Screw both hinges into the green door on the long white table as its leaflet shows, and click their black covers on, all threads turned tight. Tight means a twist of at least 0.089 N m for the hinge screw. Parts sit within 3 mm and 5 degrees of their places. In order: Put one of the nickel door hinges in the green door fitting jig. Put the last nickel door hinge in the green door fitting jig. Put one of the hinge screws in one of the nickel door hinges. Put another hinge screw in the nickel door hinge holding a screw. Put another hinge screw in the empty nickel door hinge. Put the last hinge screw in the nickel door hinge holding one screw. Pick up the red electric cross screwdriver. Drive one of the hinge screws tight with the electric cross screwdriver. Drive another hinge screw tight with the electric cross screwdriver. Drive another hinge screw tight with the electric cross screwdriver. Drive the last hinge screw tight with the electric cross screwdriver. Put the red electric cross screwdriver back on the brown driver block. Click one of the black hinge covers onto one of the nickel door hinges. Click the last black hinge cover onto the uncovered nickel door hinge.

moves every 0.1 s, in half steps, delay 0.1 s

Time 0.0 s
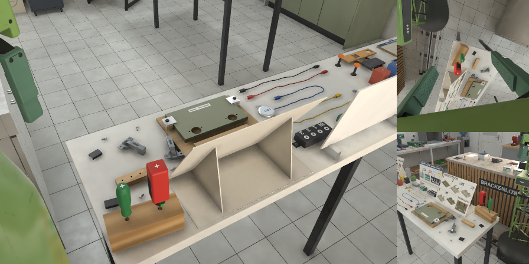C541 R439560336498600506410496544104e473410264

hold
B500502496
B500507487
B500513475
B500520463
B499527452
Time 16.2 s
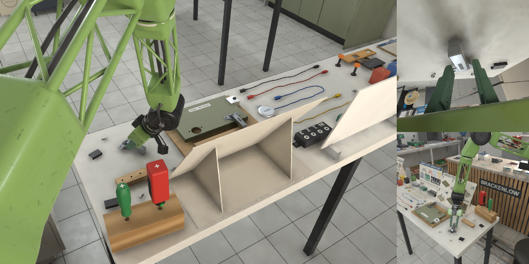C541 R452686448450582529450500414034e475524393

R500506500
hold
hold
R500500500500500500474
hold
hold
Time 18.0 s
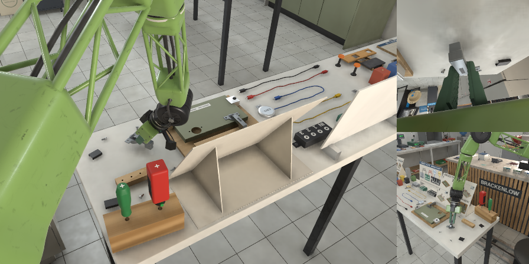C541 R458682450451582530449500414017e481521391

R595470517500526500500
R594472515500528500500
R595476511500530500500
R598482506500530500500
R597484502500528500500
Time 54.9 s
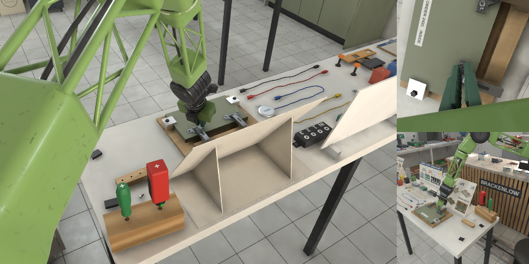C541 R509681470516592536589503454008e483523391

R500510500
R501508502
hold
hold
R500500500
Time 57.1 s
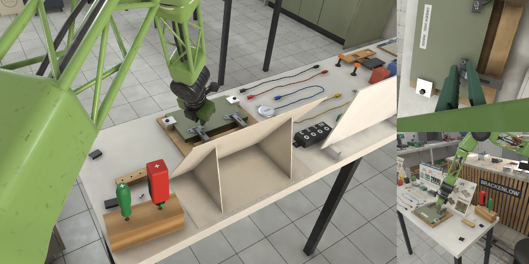C541 R508676468515591537582510443015e483520389

R467476454502552527500
R469490453501548525500
R468498455499546523500
R468502455498548521500
R467504454498550521500
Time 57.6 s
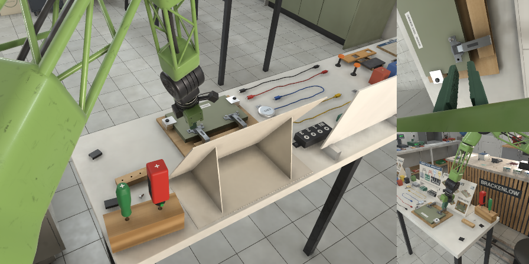C541 R500671458511594533547525415018e480509386

R467506454499554523500
R467508452499556523500
R469508453498554521500
R473508458497552518500
R473510458497552518500
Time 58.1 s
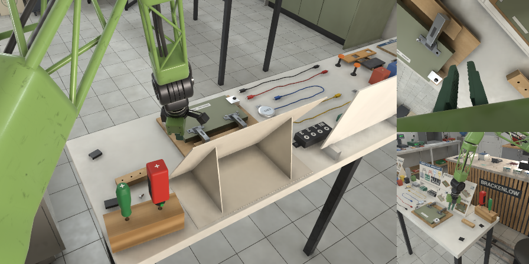C541 R492672445507596528493528404018e477505384

R470510455499556517500
R472508456498556515500
R476508461497548511500
R478510467497542509500
R478510467497542509500
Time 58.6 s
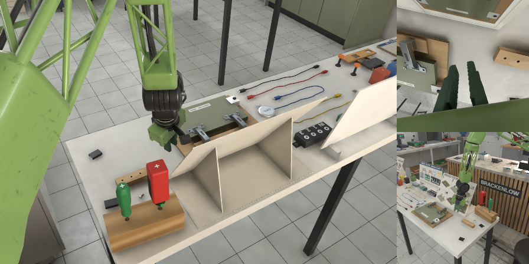C541 R485675434505597523444521420018e474503384

R477508465496546507500
R478508463496548507500
R478510461495550506500
R475512459493552506500
R475514458491552505500
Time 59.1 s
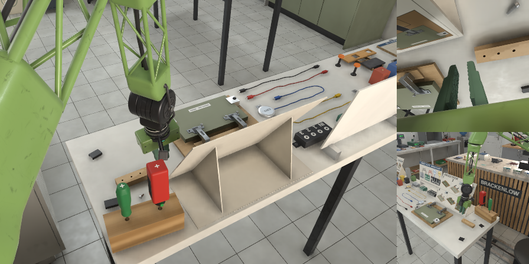C541 R479677424504598518413513452018e471503385

R474514456491552505500
R473516452491554505500
R472518448490558503500
R471522444489560503500
R470522442489558503500
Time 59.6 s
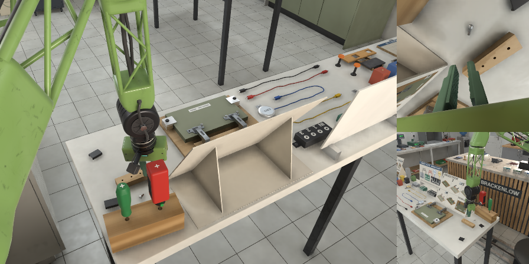C541 R471682410506599508400506505018e465504386

R470522442488554502500
R475518453490540501500
R484514467492526500500
R492508481496514499500
hold
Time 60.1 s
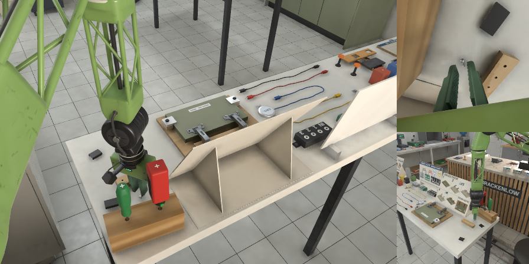C541 R466686399506600498410507542018e460508389

hold
hold
R500508500498502501500
R501518498498506501500
R502522499
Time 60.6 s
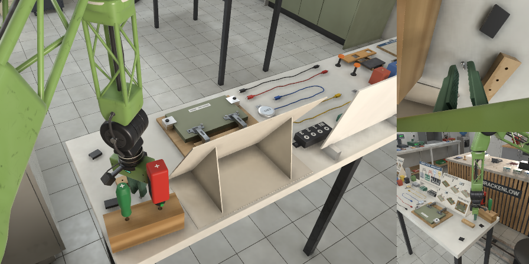C541 R465688398506600497410507544018e460509389

R502520499500504500500
R500516500
R500514500
R500508500
R500504500
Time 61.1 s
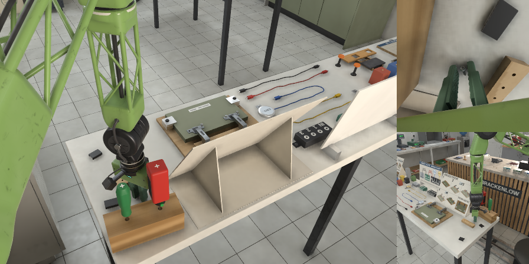C541 R466692398506600496412507546018e461514392

hold
hold
hold
R500500500500500500482
R500502500
hold
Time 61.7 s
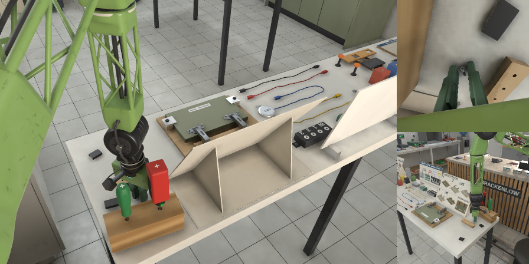C541 R466693398506600496412507546018e461514392

hold
hold
hold
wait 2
R500496500
R498490501502496499500
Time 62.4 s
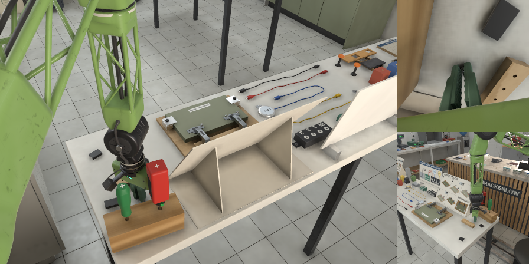C541 R466693398506600496412507546008e461514392

R490482503502478501500
R482476503501458502500
R476476503501444502500
R472478504502438501500
R473482506502438501500
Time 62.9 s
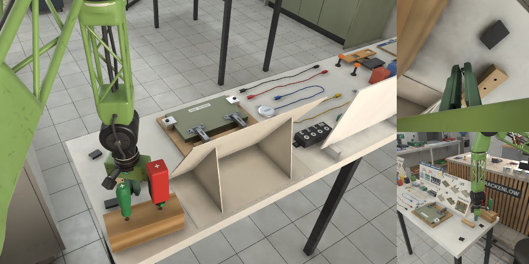C541 R461687399506600499401506513008e457510390

R471484507502438501500
R470484505501438502500
R472484504501438502500
R475486508501438504500
R473490508503436503500
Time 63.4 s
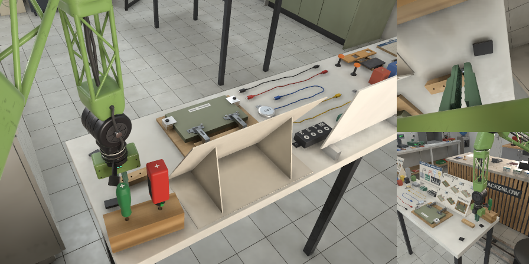C541 R453683400504600503411505455008e451505388

R472492511502436501500
R470492511502434501500
R472496513502436501500
R473502514502438501500
R473506514501436502500
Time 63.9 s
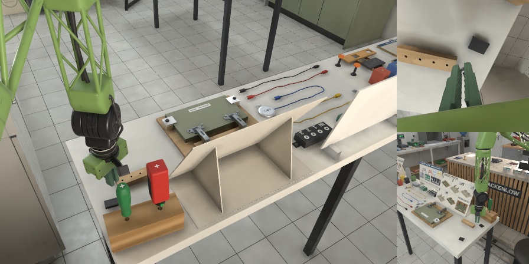C541 R446681403500600506452505412008e446503387

R473508514501436502500
R477510515502438501500
R478514517502438499500
R480516518502436499500
R480518518502436499500
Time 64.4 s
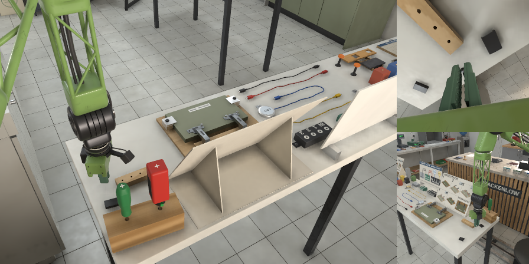C541 R440684407497600506505507400008e442506389

R480520518502438499500
R479522521501438498500
R479520521501442498500
R482518518501450498500
R489518512500466500500
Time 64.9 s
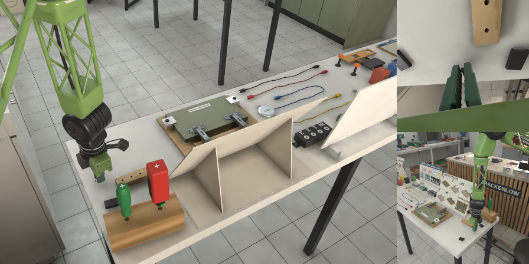C541 R433690412495600506564508423008e437512392

R494516508500480500500
R497510505
R499506502500498500500
hold
hold
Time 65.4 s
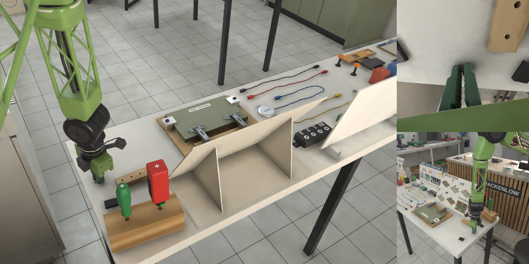C541 R432693414495600506573508433008e436515393

R500500500500500500510
hold
hold
hold
hold
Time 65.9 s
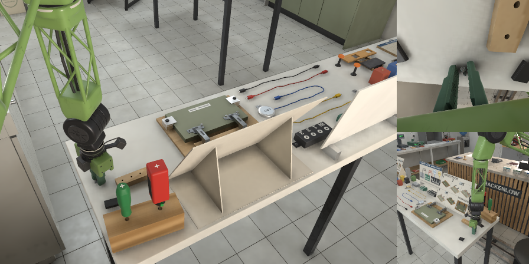C541 R432693413495600506574508433018e436515393

hold
R501500502499500498500
R501498502501500498500
R501496502501500498500
R502494499501498496500
R501494498500498492500
R502496499499498490500
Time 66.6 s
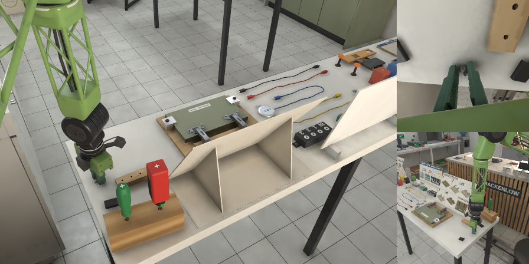C541 R432692414497600506574506433018e435515393

R504496505498498488500
R506496507498498488500
R505496503498496488500
R504496501497496489500
R502496501497498489500
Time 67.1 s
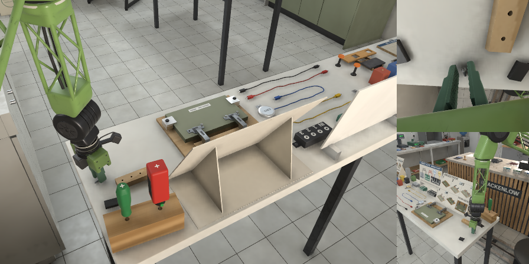C541 R434691414507600504576497435018e430514392

R504496501497498489500
R505494503497498489500
R505494503492500488500
R504494501488500489500
R504496499484500490500
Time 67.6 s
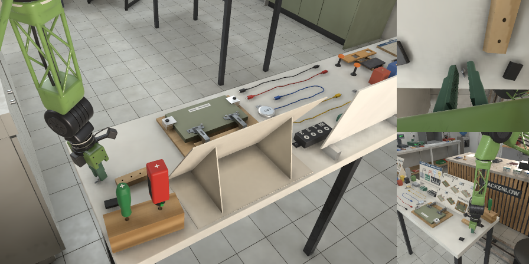C541 R435689415518598500576486437018e426514392

R504494501484500490500
R502494499484500490500
R504494499484500490500
R504494499483500493500
R502492499477504501500
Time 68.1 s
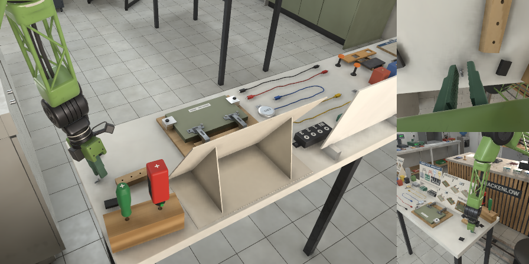C541 R435688415526596488574472439018e422516393

R499492498471508507500
R498492499469510509500
R493492498468512518500
R491490497467514531500
R489490499468516541500
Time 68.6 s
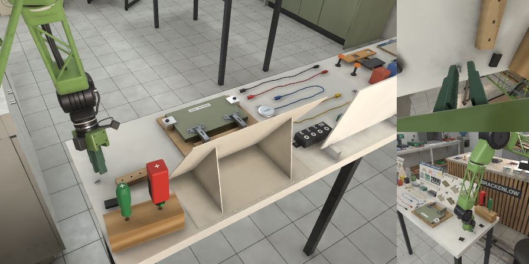C541 R435685414519590460572460444018e427522395

R489490499471518549500
R489492497474520554500
R489496493479520556500
R489500493483520555500
R492500494488518552500
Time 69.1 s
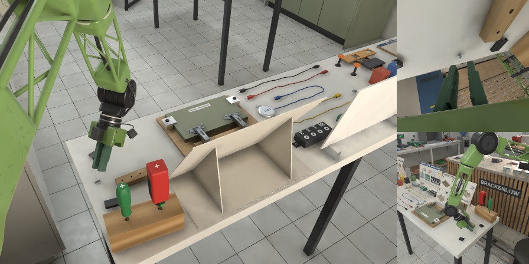C541 R432683413473574439578479440018e447533400

R494500495494516542500
R497500497496512528500
R498500499496508516500
R500502500498504507500
hold
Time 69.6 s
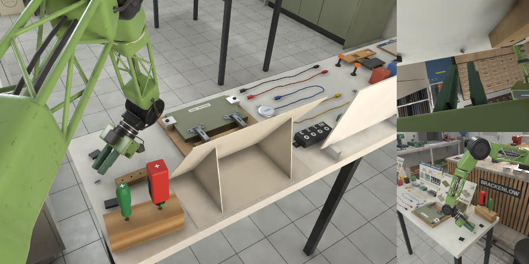C541 R430683413444557439573500432018e460543401

hold
hold
R497508490500498500500
R495516485500496500500
R496520487500496500500
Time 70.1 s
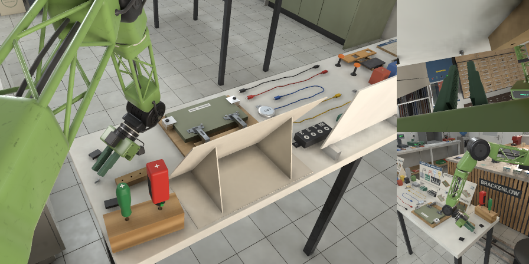C541 R430683412443556439573500432018e460544401

R498522492500496500500
R499518496
R500514500
R502508499
R500506500
